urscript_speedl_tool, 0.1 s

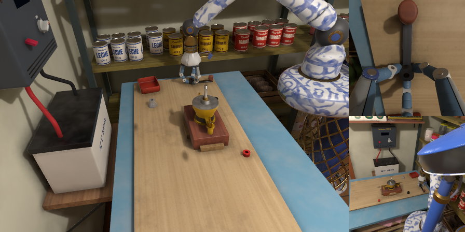R 56 560 1033, 0 100 0, -37 0 -93, 22, tips 0 -20 146, 17 10 146, -15 9 146. Base. Camera 593, -3 60 80, 100 5 0

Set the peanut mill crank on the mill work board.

speedl(in_tool([0.002, 0.001, 0.004, 0.00, 0.00, 0.00]), a=5)
rq_move(235)
set_thumb([0.000, -0.069, 0.030])
set_index([0.073, 0.052, 0.039])
set_middle([-0.058, 0.041, 0.028])
set_base([0.000, 0.000, 0.00])
